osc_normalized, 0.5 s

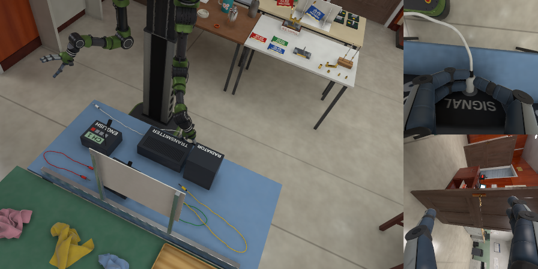R 527 -430 289, 88 -41 -26, 23 -11 97, 126, tips 0 -75 146, 12 74 147, -12 74 147. L 444 487 29, 2 0 -100, 1 100 0, 7, tips 0 12 127, 12 -10 130, -12 -13 130. Base. Camera 1566 794 1631, -61 -12 -78, -39 91 16

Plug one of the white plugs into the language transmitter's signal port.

[0.006, 0.001, -0.003, 0.000, 0.000, 0.000, -1.00, 0.000, 0.000, 0.000, 0.000, 0.000, 0.000, 0.000, 0.000, 0.000, -0.052, 0.004, 0.000, 0.000, 0.000, 0.000, 1.00, 0.000, 0.000, 0.000, 0.000, 0.000, 0.000, 0.000, 0.000, 0.000, 0.002, 0.000, -0.002]
